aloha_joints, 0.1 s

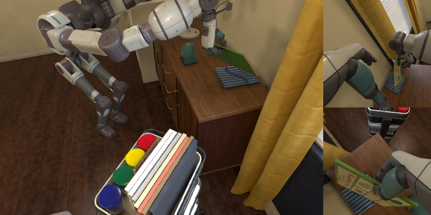R joints 130 4 -64 50 71 -102 157, 985 83 242, 39 60 -70, -22 -68 -70, 2, tips 21 44 153, 30 66 154, 6 67 153. L joints 145 44 -56 106 70 -104 52, 713 180 516, 26 -1 -97, -97 0 -26, 119, tips 22 14 152, 30 -130 154, 6 -130 154. Torso joints 269. Camera 1248 -816 763, -42 57 -71, 84 53 -8
[2.535, 0.766, -0.983, 1.845, 1.213, -1.818, 0.916, 1.00, 0.022, 0.014, 0.152, 0.030, -0.130, 0.154, 0.006, -0.130, 0.154, 2.269, 0.078, -1.115, 0.865, 1.234, -1.776, 2.732, 0.02, 0.021, 0.044, 0.153, 0.030, 0.066, 0.154, 0.006, 0.067, 0.153, 0.269]

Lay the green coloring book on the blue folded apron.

[2.535, 0.767, -0.982, 1.847, 1.214, -1.818, 0.917, 1.00, 0.022, 0.014, 0.152, 0.030, -0.130, 0.154, 0.006, -0.130, 0.154, 2.244, 0.003, -1.104, 0.791, 1.230, -1.717, 2.868, 0.00, 0.025, 0.070, 0.143, 0.029, 0.050, 0.147, 0.006, 0.060, 0.150, 0.270]
